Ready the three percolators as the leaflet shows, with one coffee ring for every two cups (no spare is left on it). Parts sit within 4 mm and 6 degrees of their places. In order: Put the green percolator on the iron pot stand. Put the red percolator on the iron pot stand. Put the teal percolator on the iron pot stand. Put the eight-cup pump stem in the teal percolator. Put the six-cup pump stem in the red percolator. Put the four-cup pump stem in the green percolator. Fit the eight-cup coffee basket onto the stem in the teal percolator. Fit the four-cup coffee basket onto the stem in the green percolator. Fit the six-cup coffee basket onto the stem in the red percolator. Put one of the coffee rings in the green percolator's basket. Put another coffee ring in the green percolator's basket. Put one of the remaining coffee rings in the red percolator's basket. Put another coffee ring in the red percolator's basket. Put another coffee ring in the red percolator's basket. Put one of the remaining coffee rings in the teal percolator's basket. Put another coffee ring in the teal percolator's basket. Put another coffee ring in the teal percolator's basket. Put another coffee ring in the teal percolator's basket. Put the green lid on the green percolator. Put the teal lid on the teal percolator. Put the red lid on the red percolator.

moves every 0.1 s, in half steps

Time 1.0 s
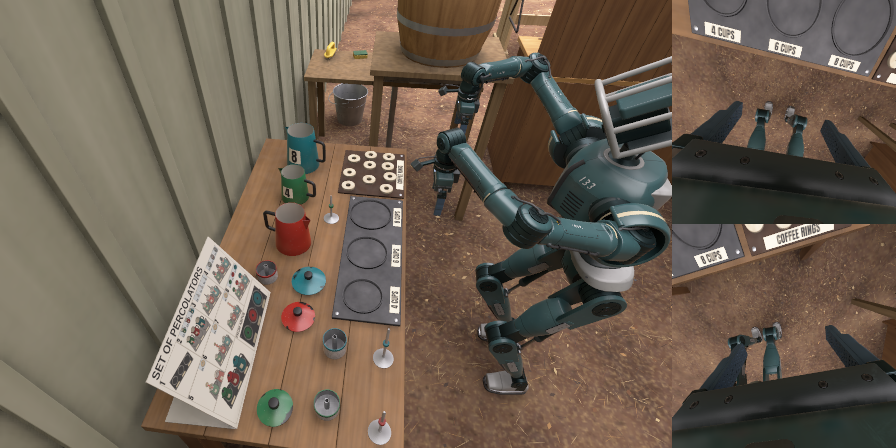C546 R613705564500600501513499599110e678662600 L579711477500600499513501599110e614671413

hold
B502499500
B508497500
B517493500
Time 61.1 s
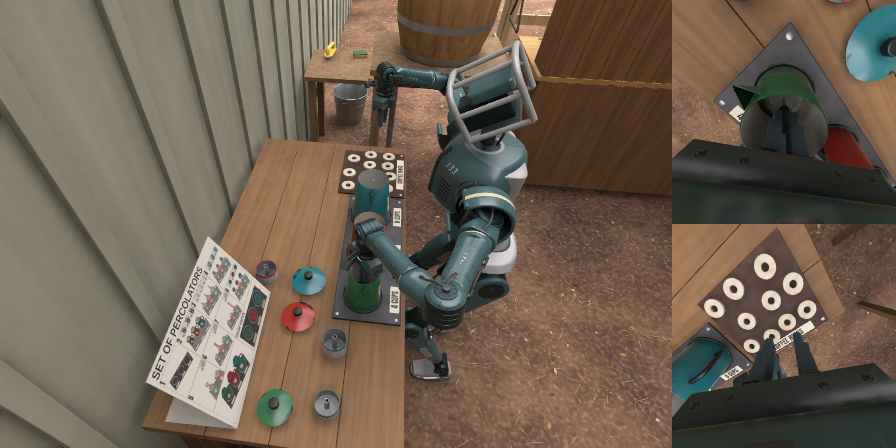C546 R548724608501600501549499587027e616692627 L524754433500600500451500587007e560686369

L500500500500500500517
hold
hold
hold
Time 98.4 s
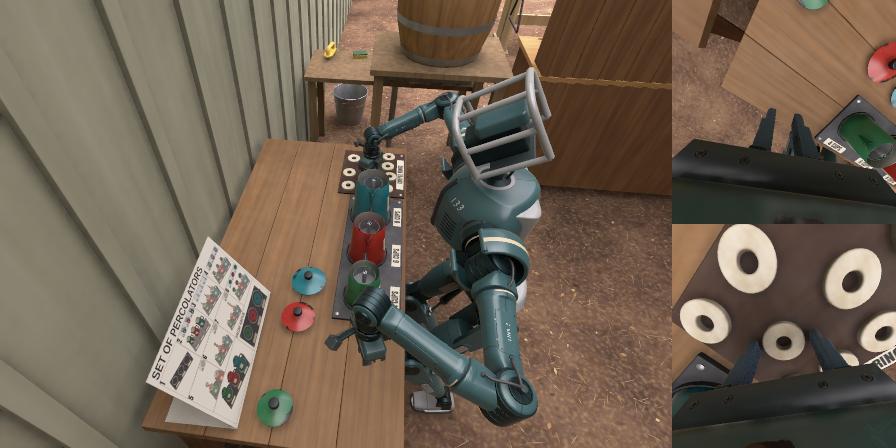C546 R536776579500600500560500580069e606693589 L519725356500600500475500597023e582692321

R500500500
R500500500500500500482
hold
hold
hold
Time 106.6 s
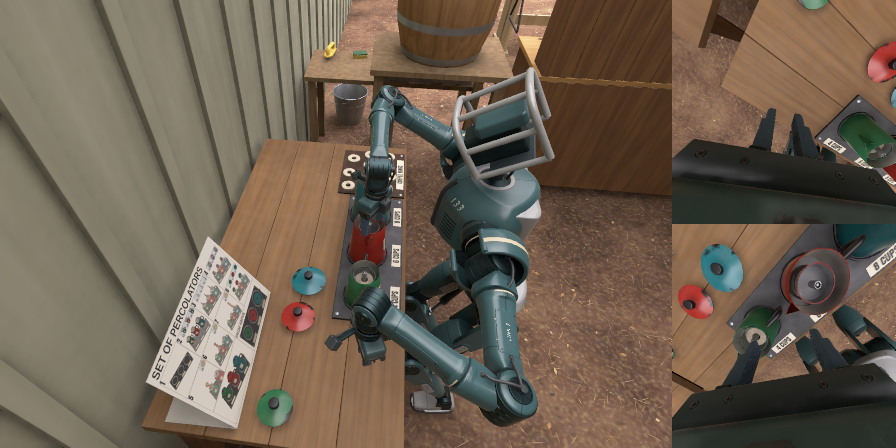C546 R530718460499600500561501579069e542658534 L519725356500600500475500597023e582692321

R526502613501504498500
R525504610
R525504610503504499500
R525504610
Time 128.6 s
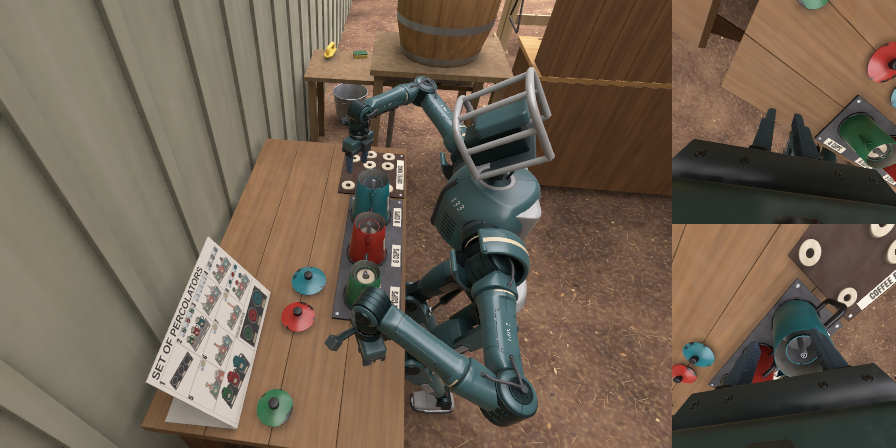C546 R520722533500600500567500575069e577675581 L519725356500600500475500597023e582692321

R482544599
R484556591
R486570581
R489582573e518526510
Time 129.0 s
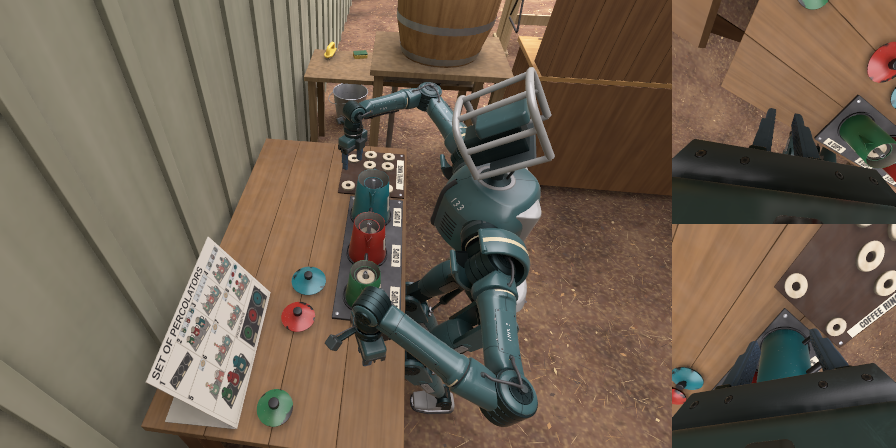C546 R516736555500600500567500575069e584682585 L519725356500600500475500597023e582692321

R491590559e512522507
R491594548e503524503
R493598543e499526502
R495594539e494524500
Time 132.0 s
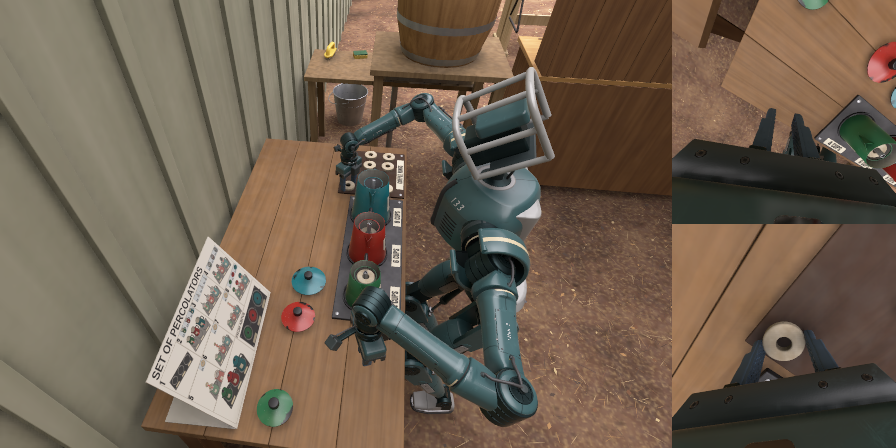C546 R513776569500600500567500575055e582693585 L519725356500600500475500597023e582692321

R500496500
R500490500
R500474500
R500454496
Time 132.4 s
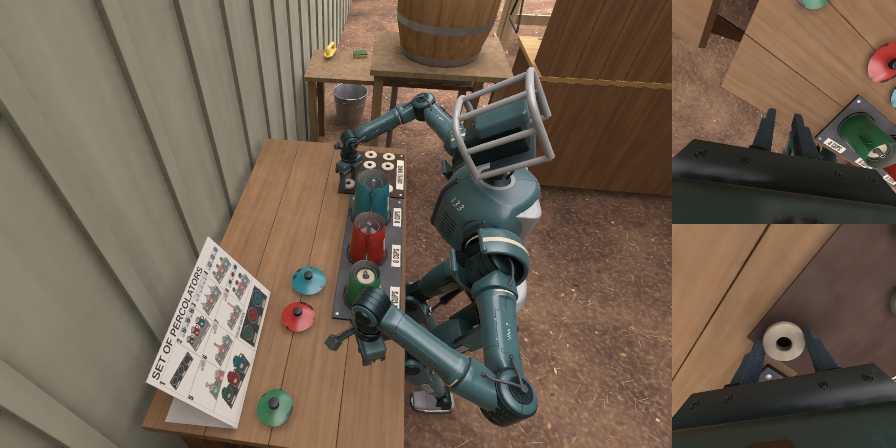C546 R513772569500600500567500575055e582692585 L519725356500600500475500597023e582692321

R496430479
R491416459
R486416440
R486424425e470472488
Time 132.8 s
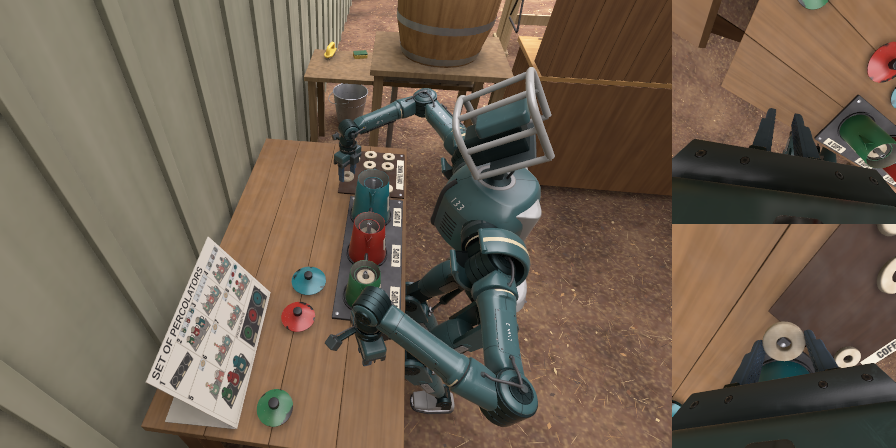C546 R511754559500600501567500575055e582688585 L519725356500600500475500597023e582692321

R485430418e464466483
R482432414
R484436413
R488438410
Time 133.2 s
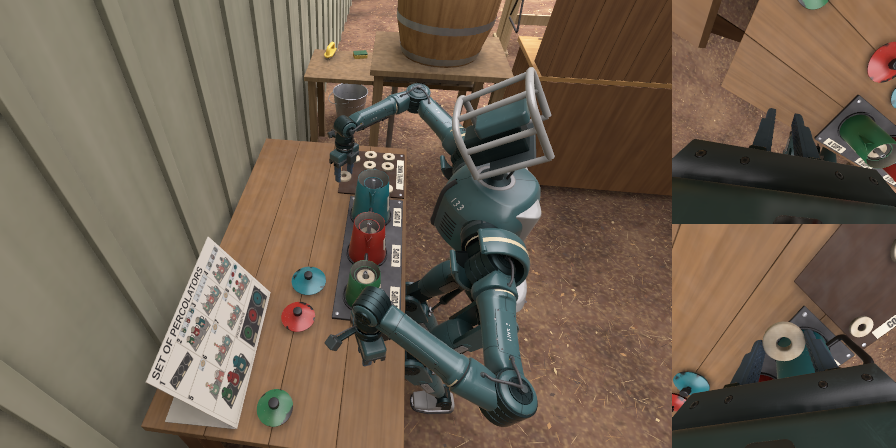C546 R508740541500600501567499575055e574681581 L519725356500600500475500597023e582692321

R494444406
R502450401
R511460401e459466463
R521466398e462466462
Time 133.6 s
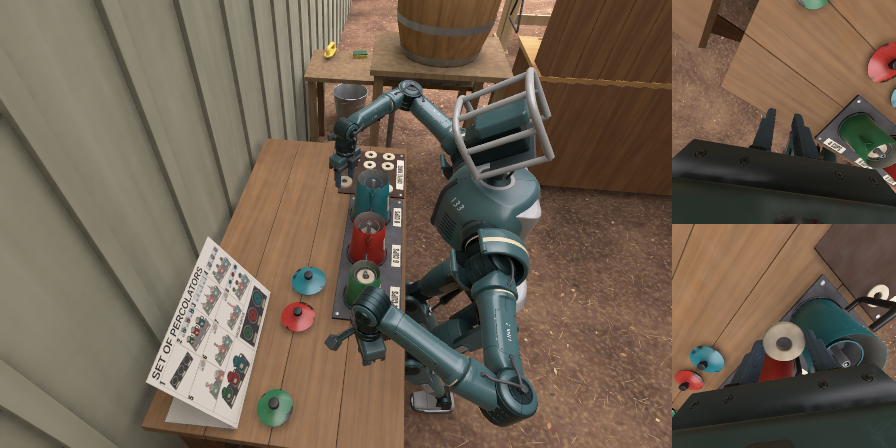C546 R509730519500600501567499575055e564675573 L519725357500600500475500597023e582692321

R530476398e463472463
R538486399e464478461
R545496402e465480459
R552504402e463482454
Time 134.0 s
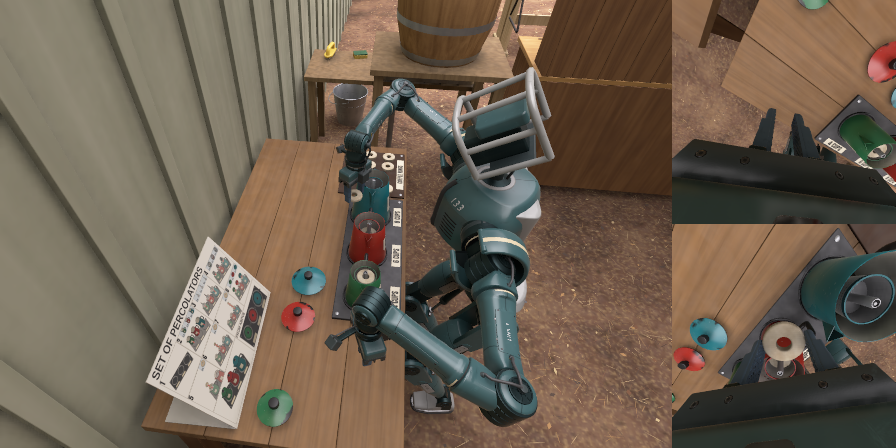C546 R517727500500600501567499575055e556669564 L519725356500600500475500597023e582692321

R553508405e464482452
R552510413
R542508431
R529504451
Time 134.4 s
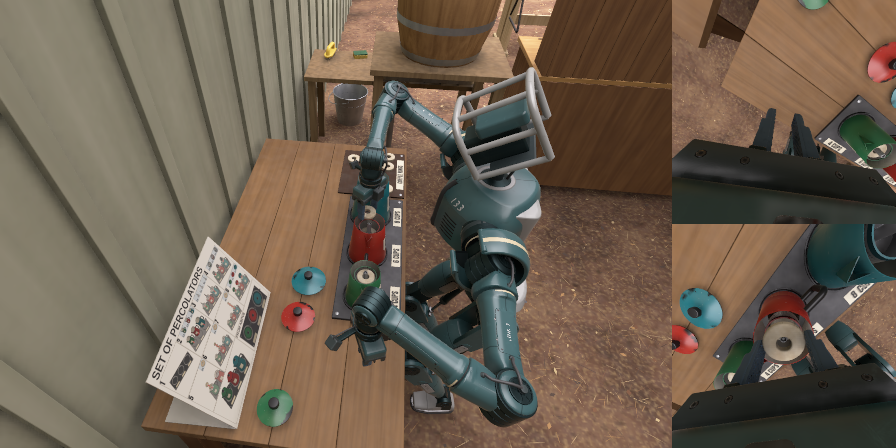C546 R528729481500600501567499575055e548666554 L519725356500600500475500597023e582692321

R514502476
hold
R500500500
hold
R500502500
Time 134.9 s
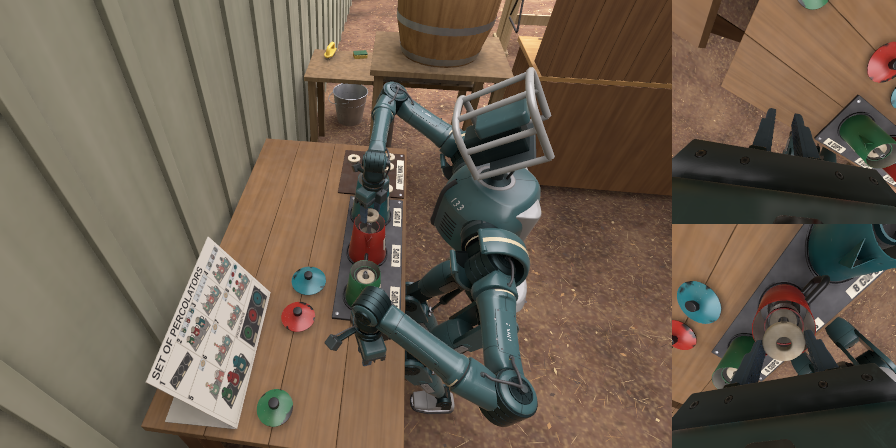C546 R529730479500600501567499575055e547666552 L519725356500600500475500597023e582692321

R500516500
R500528500
R500530500498500499500
R500526500
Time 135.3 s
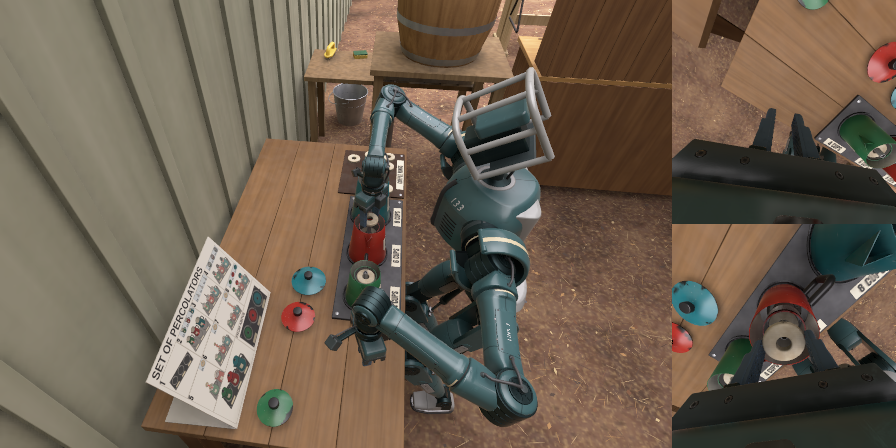C546 R529734479500600500567500575055e546668552 L519725356500600500475500597023e582692321

R500524500
R500524500
R500522500
R500520500
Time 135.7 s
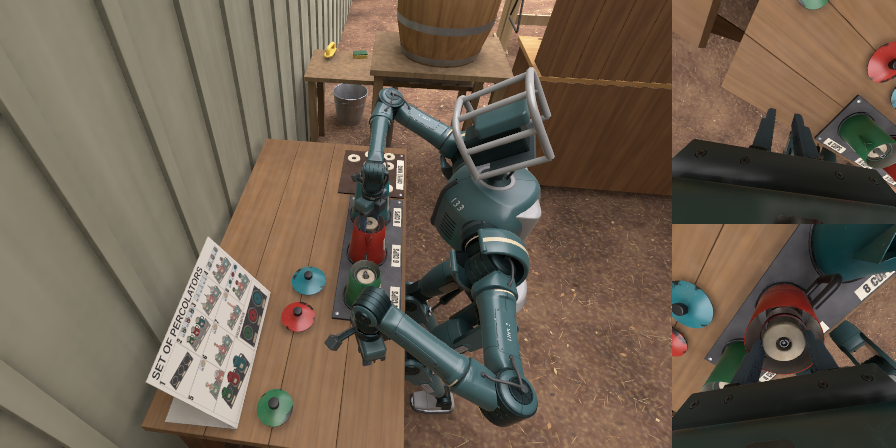C546 R529740479500600500567500575055e545671552 L519725356500600500475500597023e582692321

R500512500
hold
hold
R500500500500500500510
R500500500500500500505
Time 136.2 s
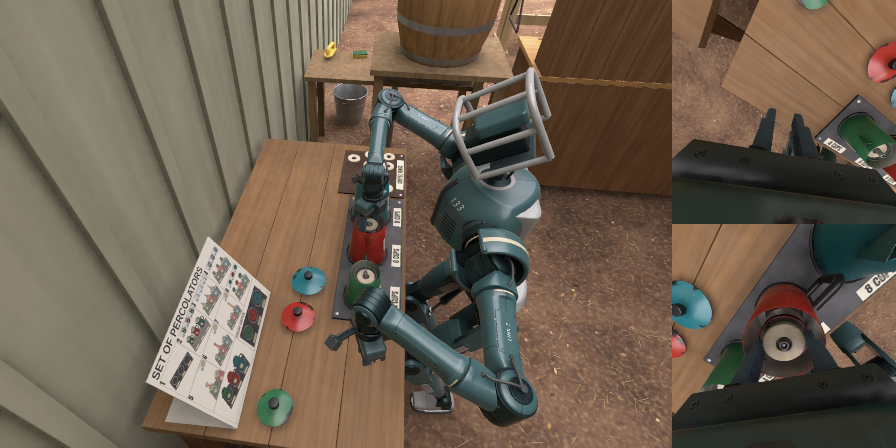C546 R529741479500600500567500575056e544672551 L519725356500600500475500597023e582692321

hold
R500496500
R500478500
R500458506e513474505
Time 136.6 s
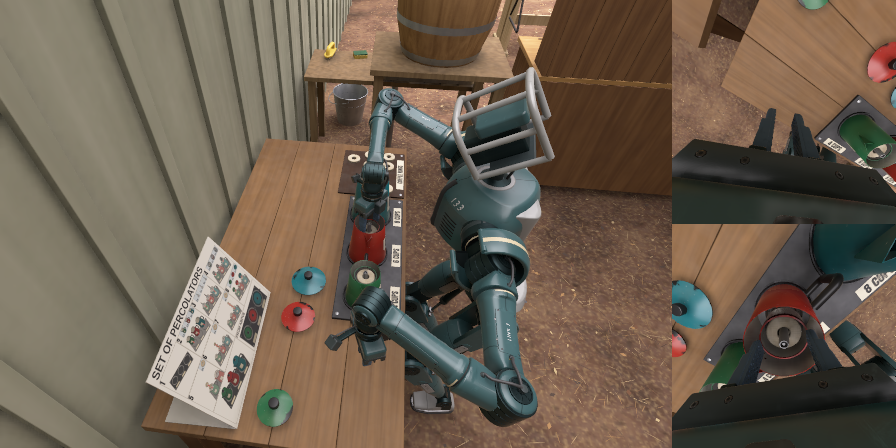C546 R529740479500600500567500575060e545671552 L519725356500600500475500597023e582692321

R500444530500502500500
R503442560500502500509
R506458585500504500500
R507476598500506500500
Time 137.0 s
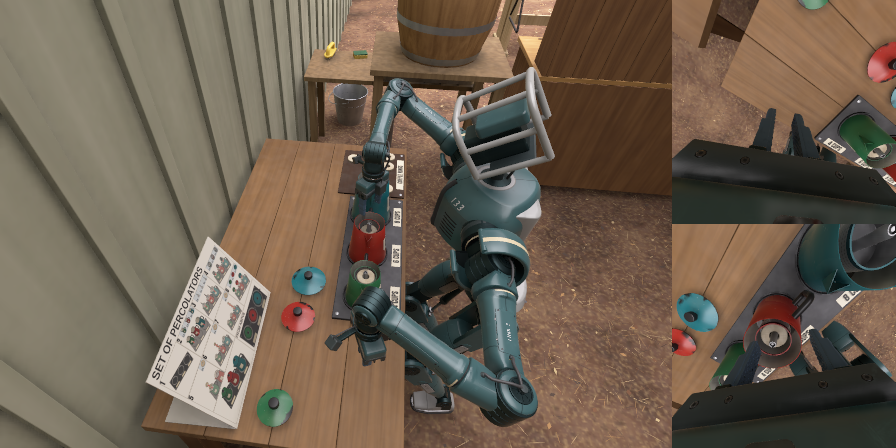C546 R530728490500600500568500573069e554667562 L519725356500600500475500597023e582692321

R508486605500508500500
R507488607503508499500e580518568
R507490607503506499500e580520557
R508490605502506501500e585526555
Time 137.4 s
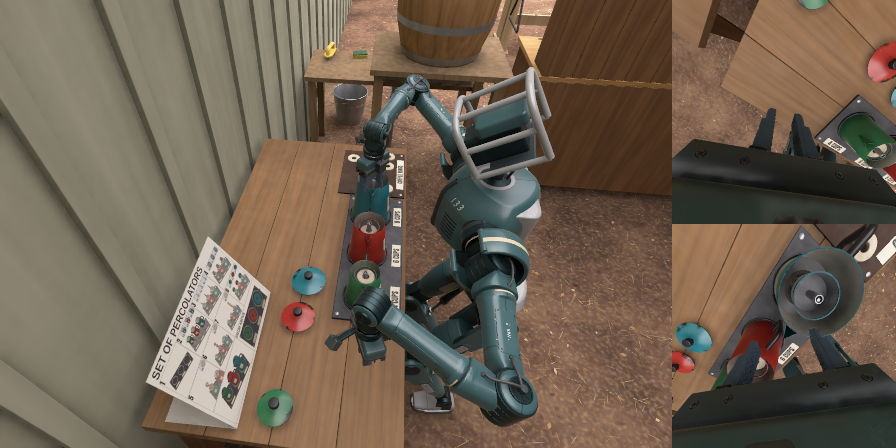C546 R531725513500600500572500570069e572672577 L519725356500600500475500597023e582692321

R507492607500506500500e583530546
R506494609501506498500
R505500606503506499500
R505508606502508501500
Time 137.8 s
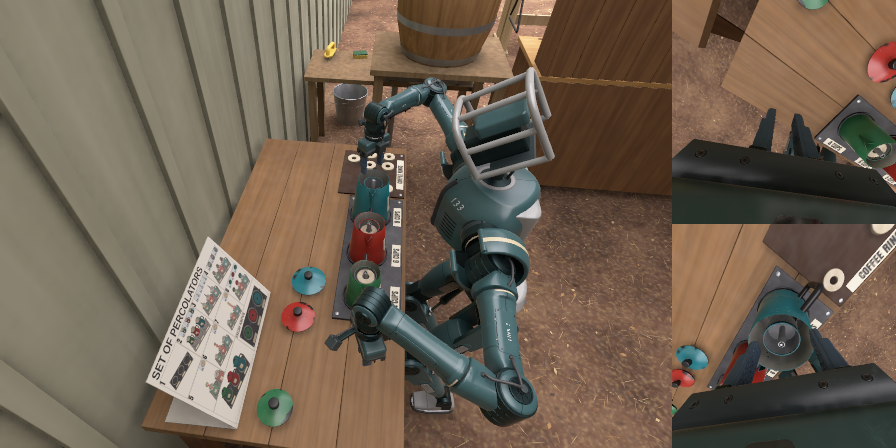C546 R533724533500600499575500567069e589679586 L519725356500600500475500597023e582692321

R506518604502508501500
R506528604503506499500
R506538600503506499500
R506546596502506501500
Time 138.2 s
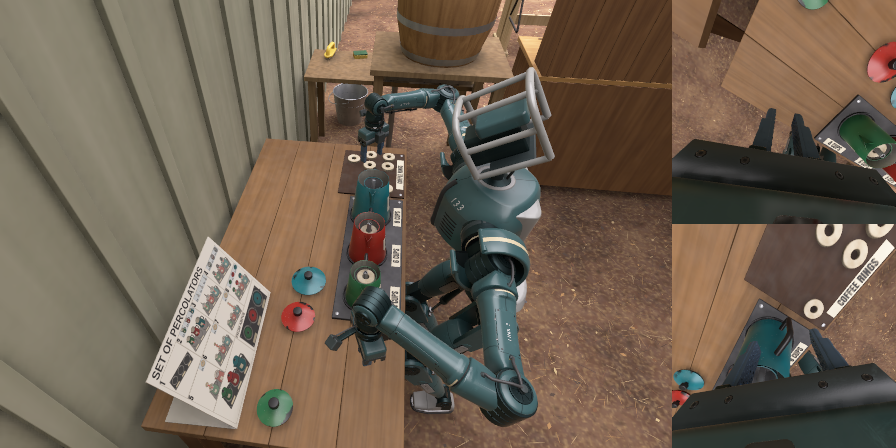C546 R534729559500600500578500562069e602687589 L519725356500600500475500597023e582692321

R505554591502506501500
R507560587
R506566583503504499500
R505572582502506501500
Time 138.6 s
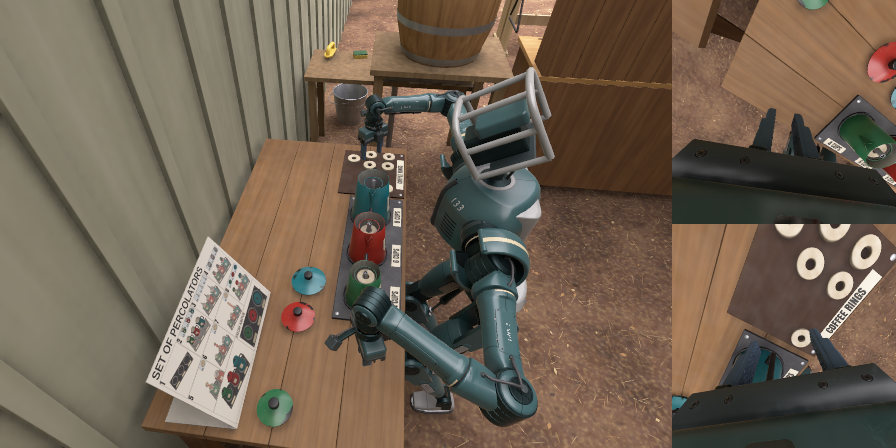C546 R536742578500600500580500560069e610692589 L519725356500600500475500597023e582692321

R504572578
R506572578500504500500
R506568578500506500500
R506564574502506501500
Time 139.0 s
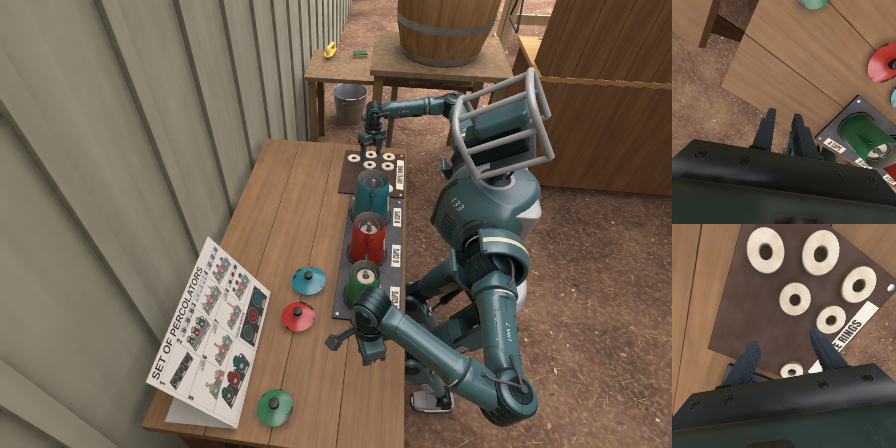C546 R537756593500600500582500557069e612693589 L519725356500600500475500597023e582692321

R502552557
R501536539502502501500
R500516520
hold
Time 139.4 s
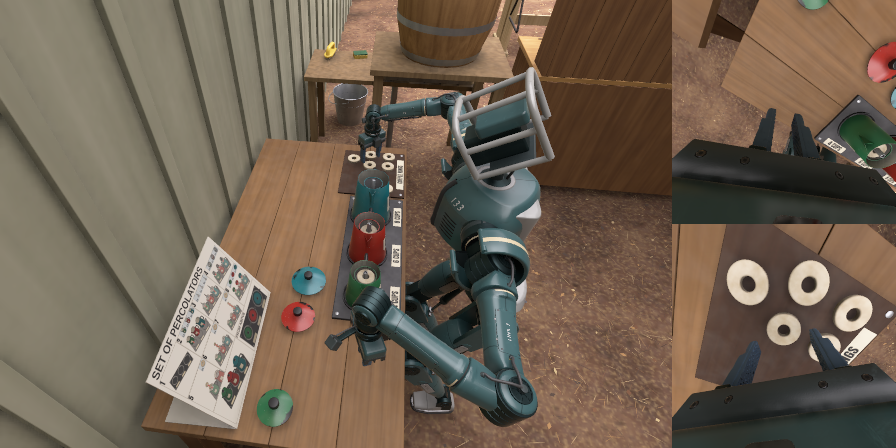C546 R538766604500600500584500555069e610694589 L519725357500600500475500597023e582692321

R498500499
R498500499
R500502500
R500512500
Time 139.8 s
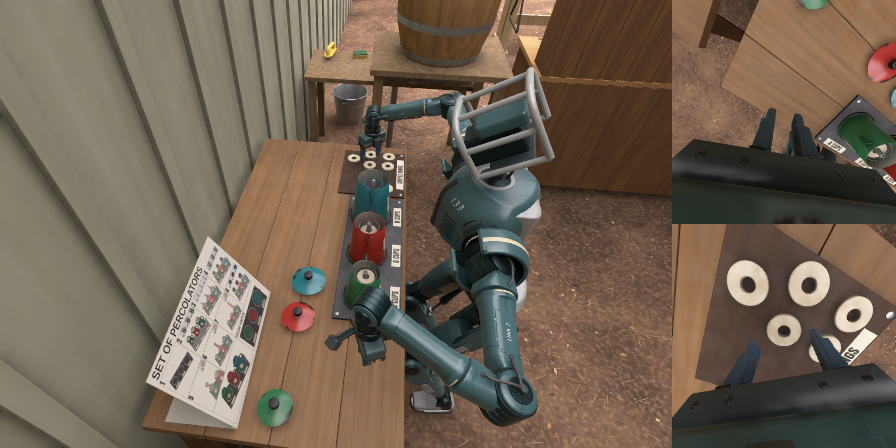C546 R537766604500600501584500555069e610694589 L519725356500600500475500597023e582692321

R500524500
R500534500
R500536500
R500530500
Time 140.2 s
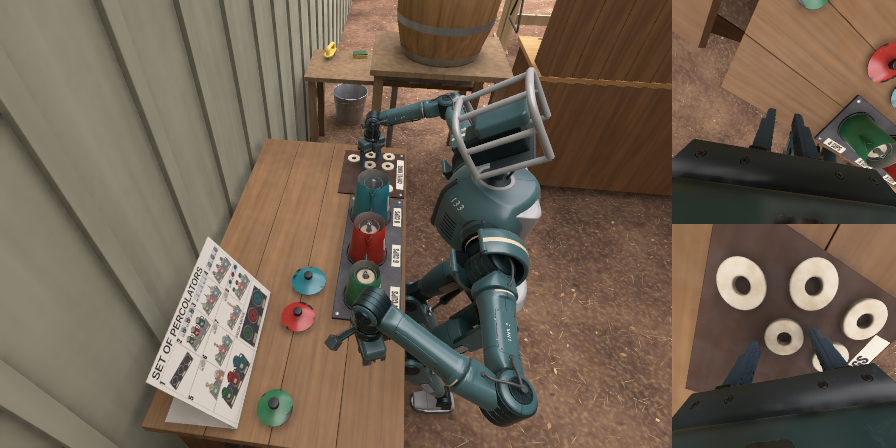C546 R537773604500600501584500555069e608694589 L519725356500600500475500597023e582692321

R500524500
hold
R500504500
hold
R500500500500500500481
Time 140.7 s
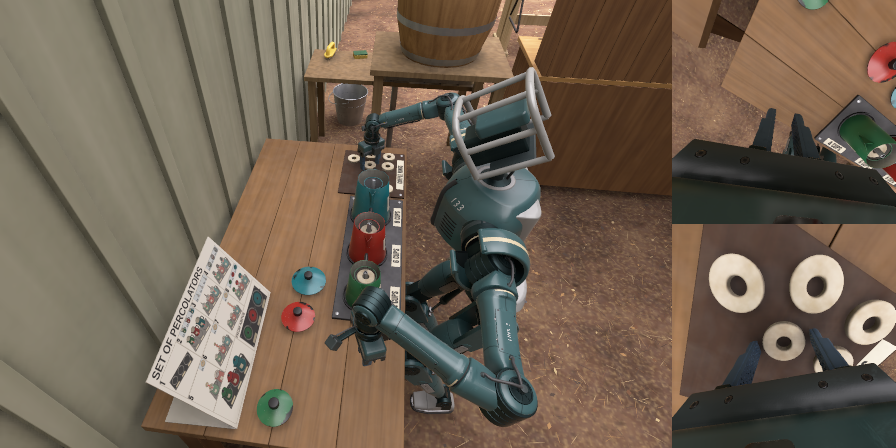C546 R537776604500600501584500555069e607694589 L519725356500600500475500597023e582692321

hold
hold
hold
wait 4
R500498500
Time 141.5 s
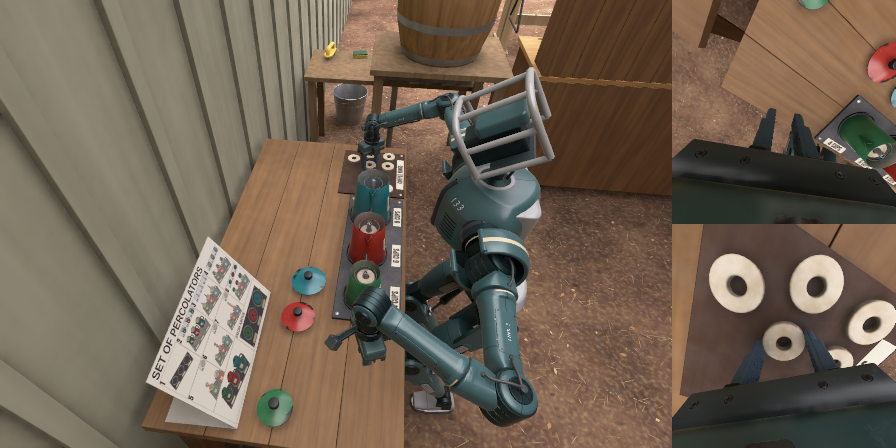C546 R537776604500600501584500555055e607694589 L519725356500600500475500597023e582692321

R500496500
R499486497
R498472495
R494458482
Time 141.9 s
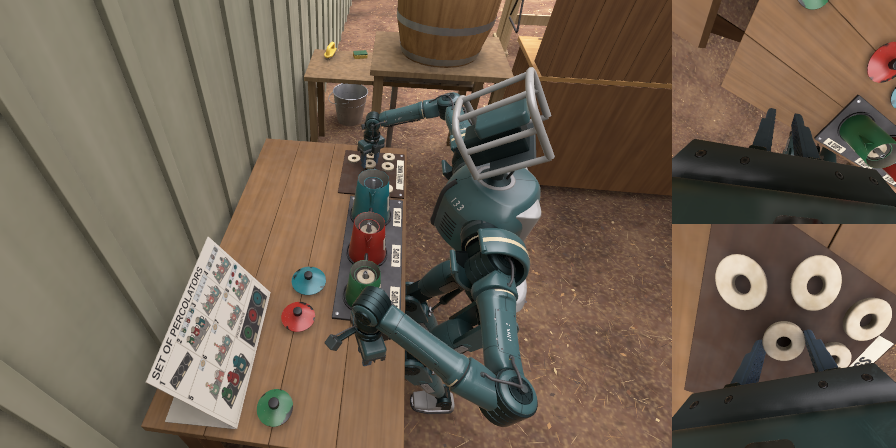C546 R537773603500600501584500555055e608694589 L519725356500600500475500597023e582692321

R488450462500498500500
R480444444
R474438428500498500500
R470434420498496499500
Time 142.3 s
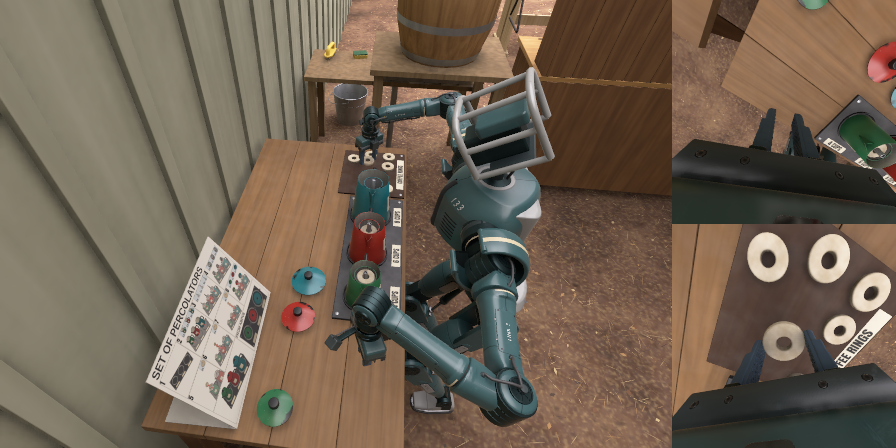C546 R533760592499600501583500556055e608693589 L519725357500600500475500597023e582692321

R471434419498496499500
R470434416498496499500
R471434419
R469434418500496500500e455478494
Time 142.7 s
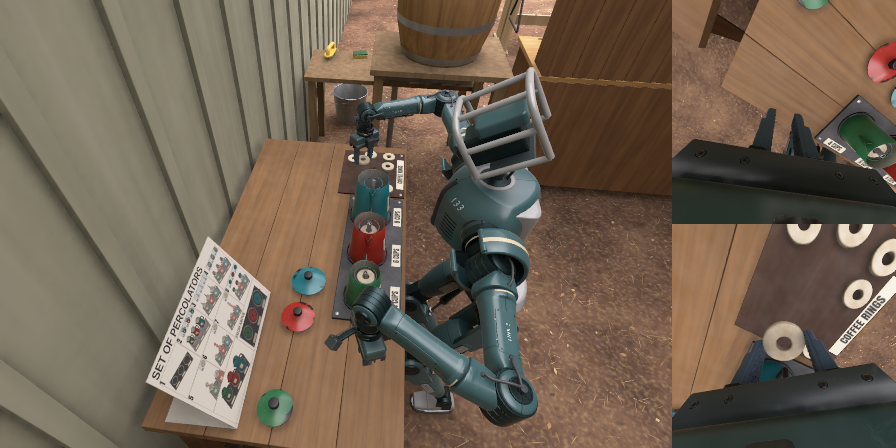C546 R527746575500600501581500558054e601691589 L519725356500600500475500597023e582692321

R471436419e449472492
R473438415498496499500e450468490
R476442412
R480448407500496500500
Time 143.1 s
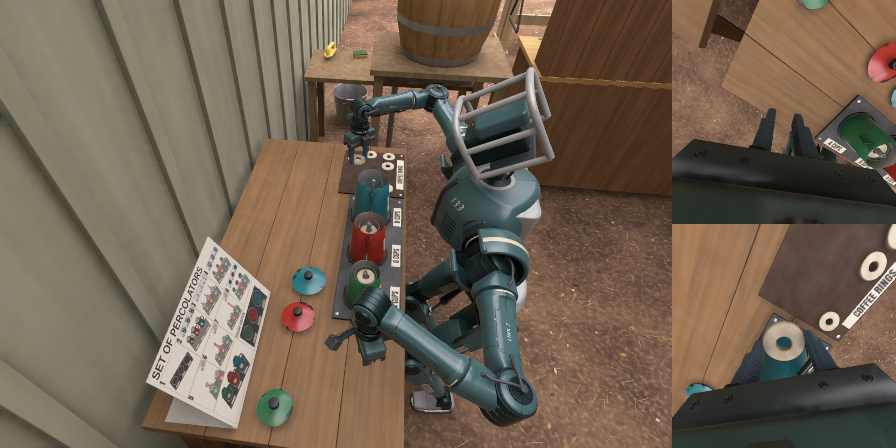C546 R521732556500600501580500560054e590684587 L519725356500600500475500597023e582692321

R484456402500496500500
R491464397498496499500
R498474395498496499500
R505484394500496500500
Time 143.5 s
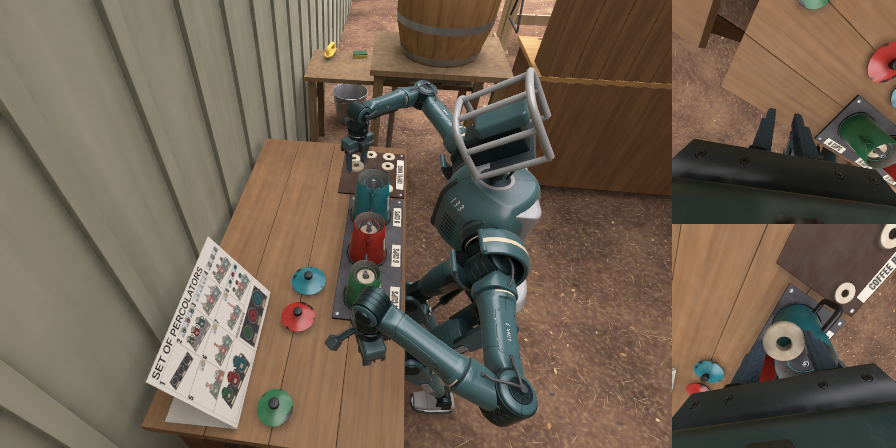C546 R519725537500600501578499562054e577679582 L519725356500600500475500597023e582692321

R511494392499496502500e445474466
R513504391497496501500e445474462
R519512393498496499500e443480459
R521516394498496499500e440484451
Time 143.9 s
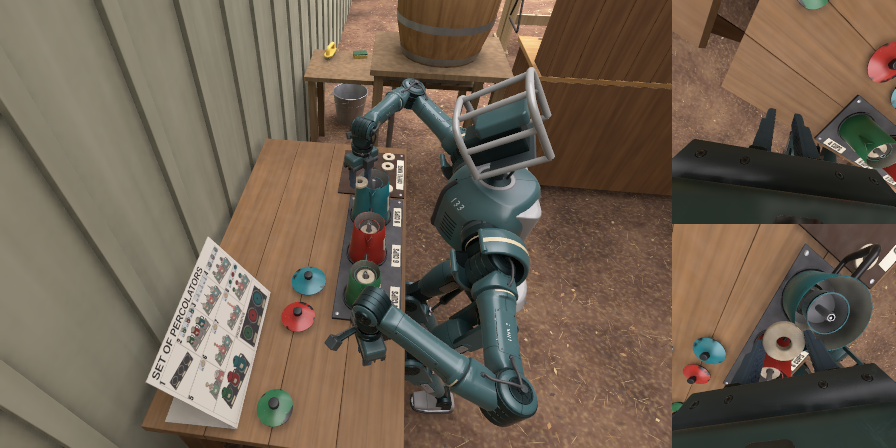C546 R522725511500600501576500565054e564673573 L519725356500600500475500597023e582692321

R522516394498496499500
R522516396498496499500
R521516398500496500500
R518514410500496500500
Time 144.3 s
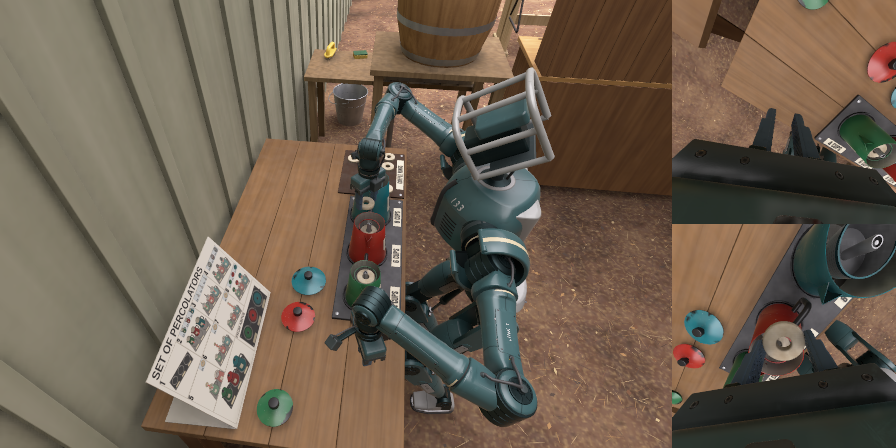C546 R527728489500600501574499567054e551671560 L519725357500600500475500597023e582692321

R513510432
R507506462497498501500e482494471
R504502486e496492490
hold
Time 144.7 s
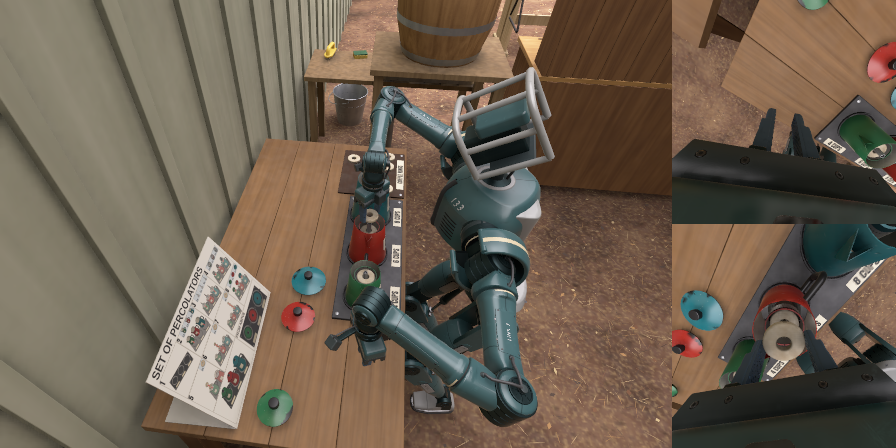C546 R529730479499600501573500568054e546669552 L519725356500600500475500597023e582692321

hold
hold
R500514500
R501528498
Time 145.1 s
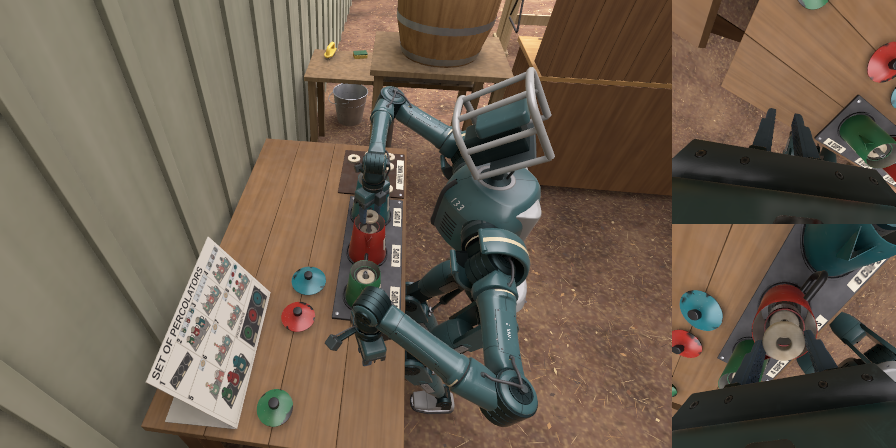C546 R529732479500600500573500568054e545670552 L519725356500600500475500597023e582692321

R503532499
R501528498
R500524500
R500522500
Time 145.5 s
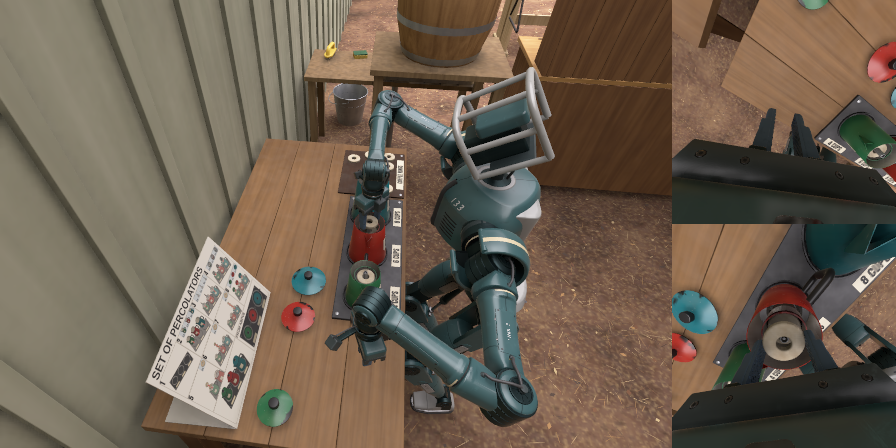C546 R529738479499600500573500568054e544673552 L519725356500600500475500597023e582692321

R502522501
R500520500
R500512500
hold
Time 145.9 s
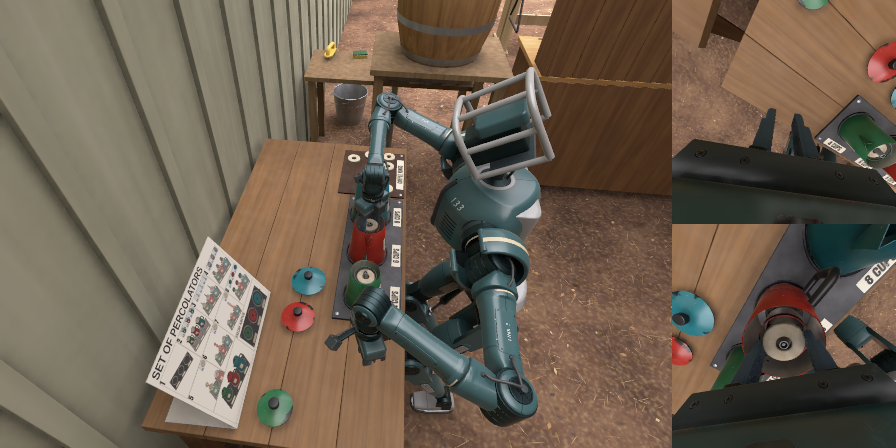C546 R530741479500600500573500568054e544675552 L519725356500600500475500597023e582692321

hold
hold
R500500500500500500510
R500500500500500500506
hold
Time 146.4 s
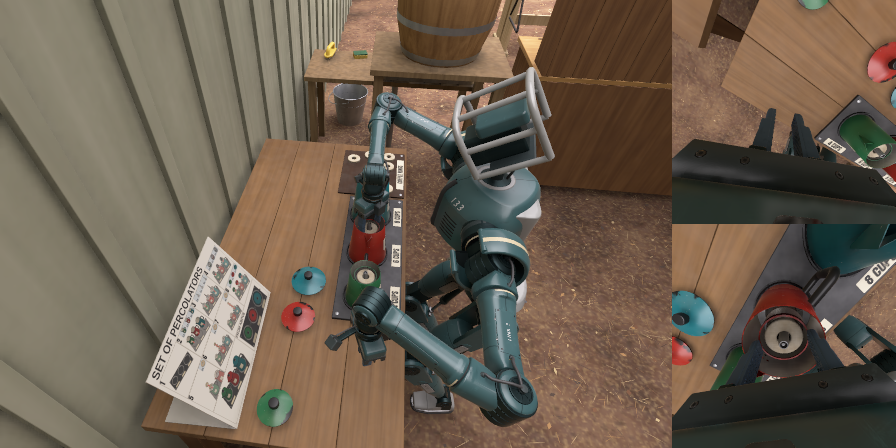C546 R530741479499600500573500568063e544675552 L519725356500600500475500597023e582692321

R500496500
R500478500
R499454502
R502428516
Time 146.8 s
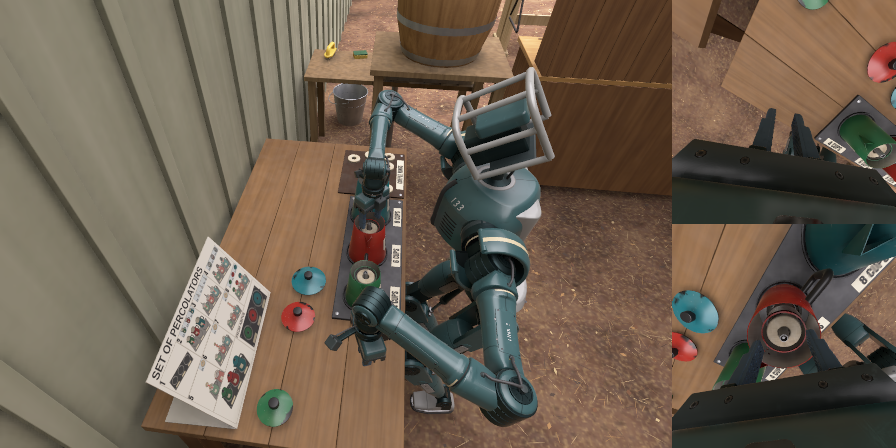C546 R530734479499600500573500568060e544673552 L519725356500600500475500597023e582692321

R509414536500500500509
R516424565500502500500e555470555
R519450588501506498500e568488572
R523474601501508498500e577508580
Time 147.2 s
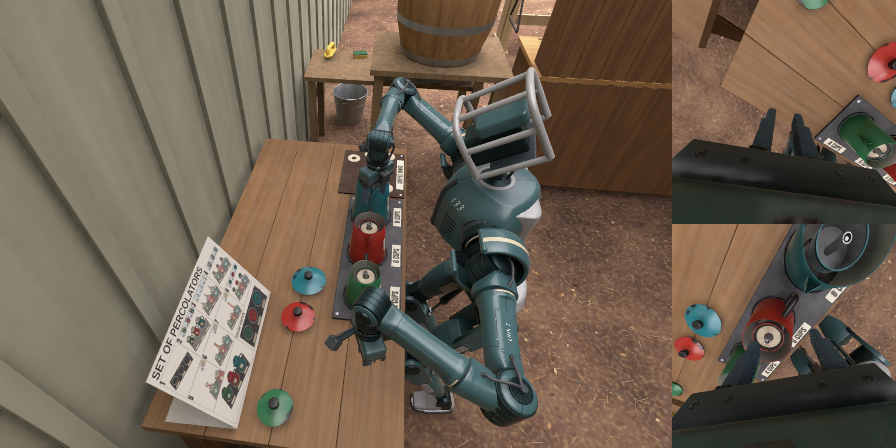C546 R533720494499600500575500566069e556667564 L519725356500600500475500597023e582692321

R524490608501508498500e585524581
R525500610500508500500e592534575
R525504610500506500500e598538567
R524504610503506499500e596538555
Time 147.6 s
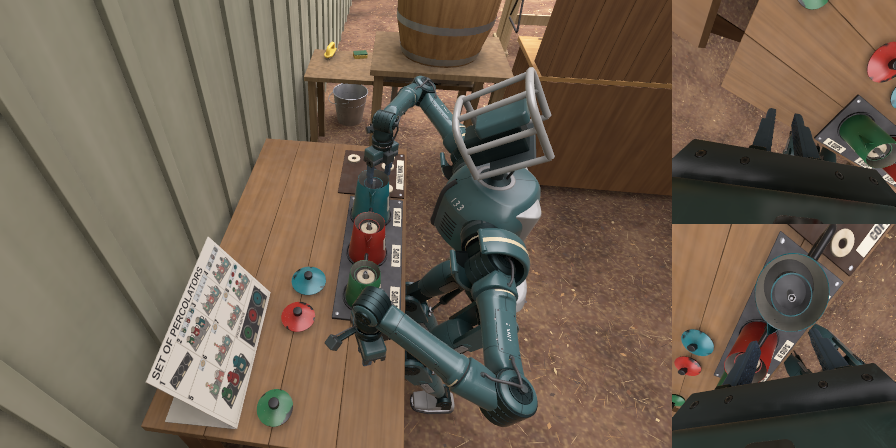C546 R538720518499600500578501562069e576674580 L519725356500600500475500597023e582692321

R524506610503506499500e596542545
R524512608503508499500e596546536
R524518608503508499500e595546527
R524526608503508499500
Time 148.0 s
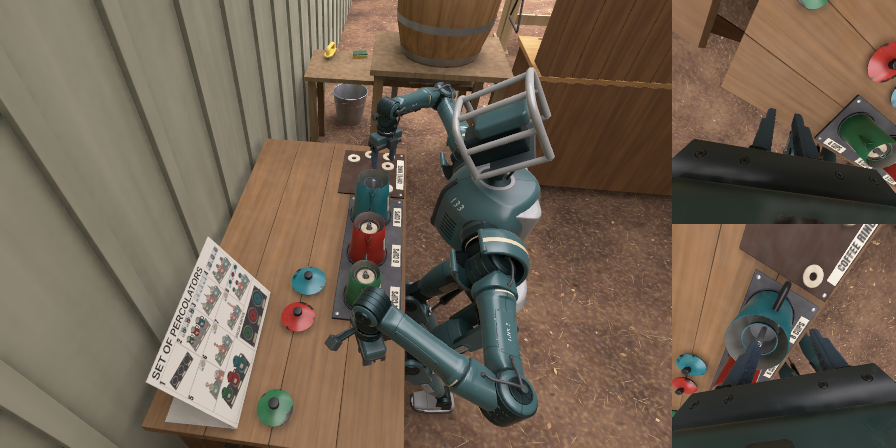C546 R543722538500600500581500558069e597684588 L519725356500600500475500597023e582692321

R523532605500506500500
R523542605500506500500
R522550598503506499500
R522558594503506499500
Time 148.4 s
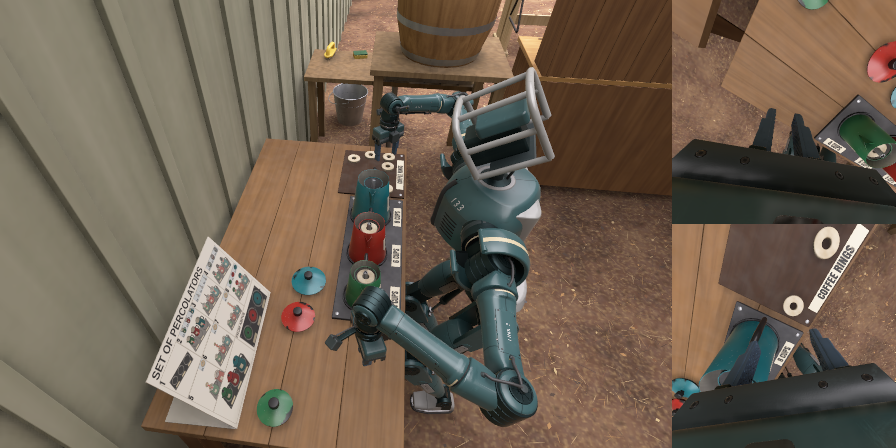C546 R549732563500600500584500554069e616693589 L519725356500600500475500597023e582692321

R519564590502504501500
R518568586502504501500
R519574584503506499500e541520489
R518574581503506499500
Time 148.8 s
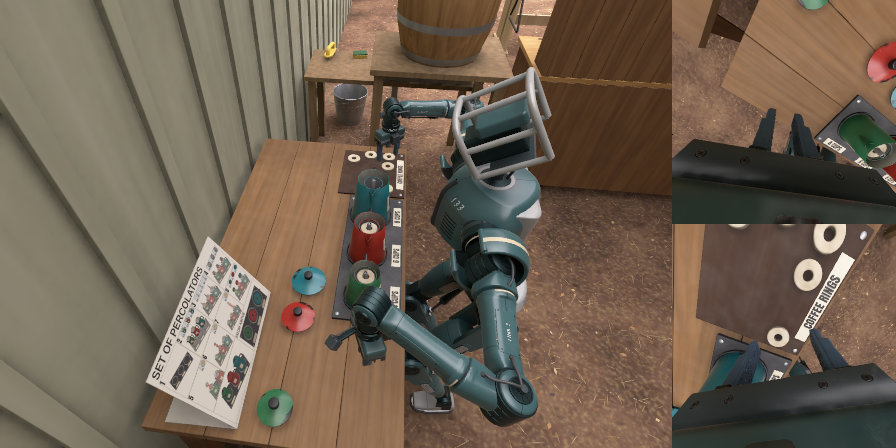C546 R553747581500600500586500551069e627698587 L519725356500600500475500597023e582692321

R517576583502504501500
R520574582502504501500
R518570577502506501500
R514554560
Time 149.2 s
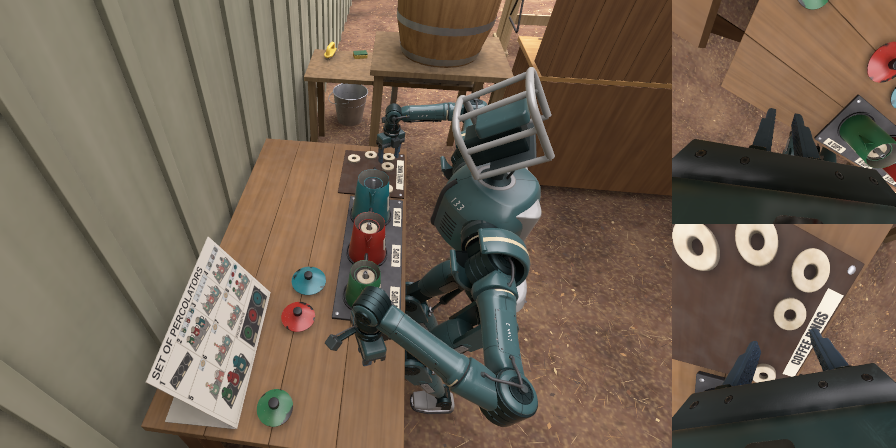C546 R557762598500600500588500548069e631698586 L519725357500600500475500597023e582692321

R508538542
R504520521
hold
R500500500500502500500
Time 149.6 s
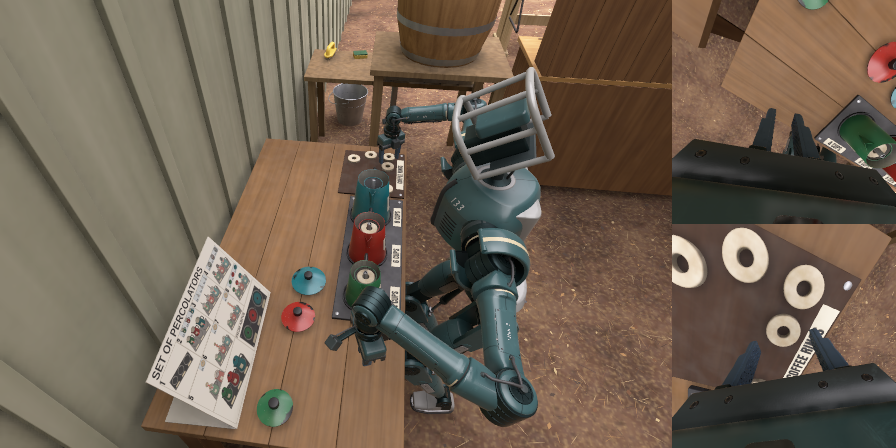C546 R557766602500600501588500548069e630698586 L519725356500600500475500597023e582692321

hold
R498502499
R498512499
R498524499
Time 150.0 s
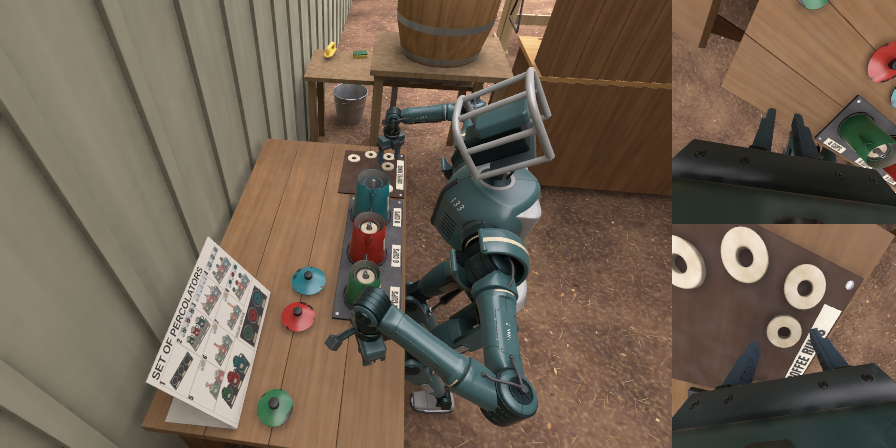C546 R557768602500600501588500547069e630698586 L519725356500600500475500597023e582692321

R501534498
R500536500
R500530500
R500522500e496506500
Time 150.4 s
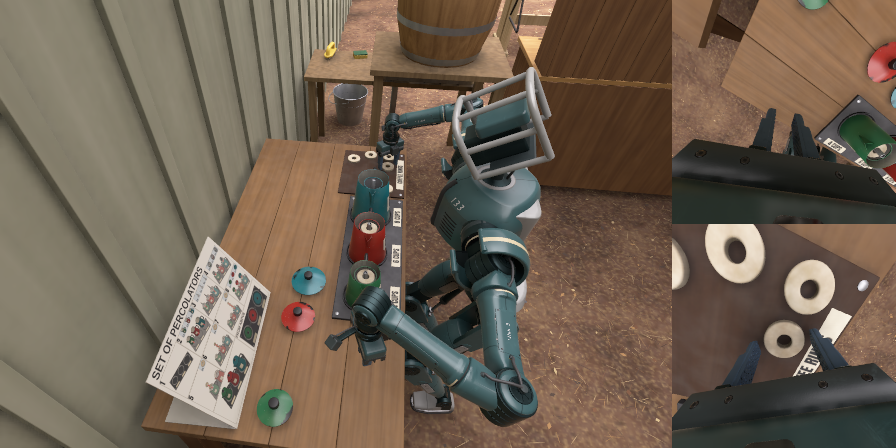C546 R557775602500600500588499547069e628697587 L519725356500600500475500597023e582692321

R500512500
hold
hold
R500500500500500500481
hold
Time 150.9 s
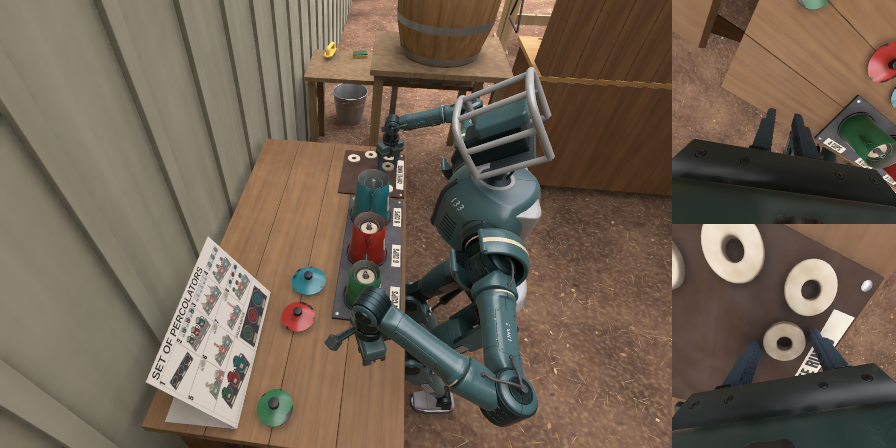C546 R557776602500600500588500547067e628698587 L519725356500600500475500597023e582692321

hold
hold
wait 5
R500498500
R500492500
